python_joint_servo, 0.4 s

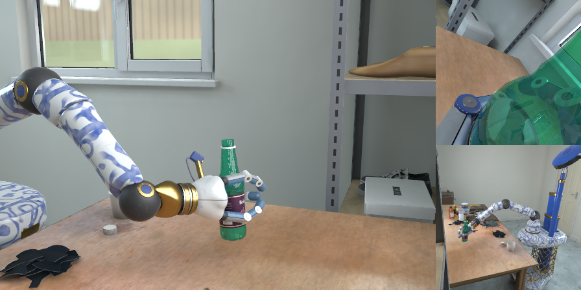R joints 9 63 -4 68 106 67 -51, 789 80 882, 61 78 -13, 79 -59 17, 10, tips 0 2 143, 18 11 148, -14 9 147. Torso joints 418. Camera 1057 -810 1174, -36 91 -20, 93 37 0
arm.servo_j([0.156, 1.102, -0.076, 1.181, 1.842, 1.172, -0.891])
arm.gripper.move(0.010)
arm.move_thumb(0.000, 0.002, 0.143)
arm.move_index(0.018, 0.011, 0.148)
arm.move_middle(-0.014, 0.009, 0.147)
torso.move(0.418)

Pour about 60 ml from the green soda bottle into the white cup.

arm.servo_j([0.100, 0.977, -0.104, 1.411, 1.735, 1.300, -1.176])
arm.gripper.move(0.009)
arm.move_thumb(0.000, 0.013, 0.137)
arm.move_index(0.014, 0.006, 0.146)
arm.move_middle(-0.009, 0.002, 0.145)
